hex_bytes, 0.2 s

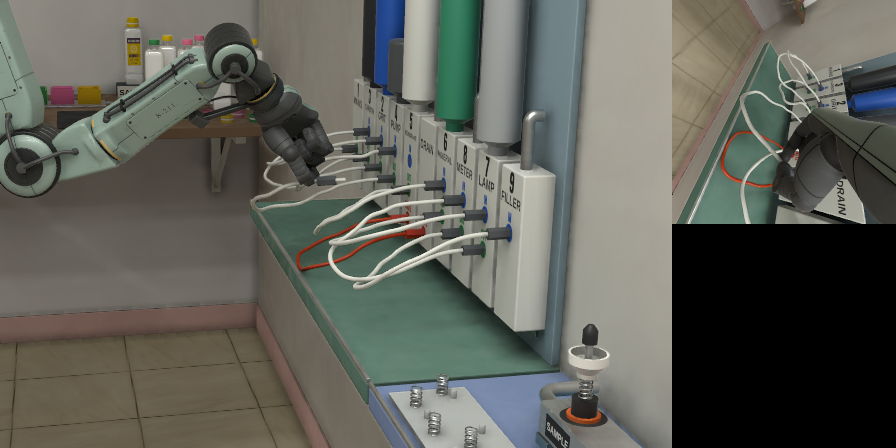R -25 405 1721, 51 84 -16, 19 7 98, 0, tips 22 44 129, 25 62 131, 8 54 76, -13 51 67. Camera 552, 0 26 96, 100 -2 0

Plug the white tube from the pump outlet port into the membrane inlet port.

6A69FC84171986863BFFF800800800800800800800800800800800800
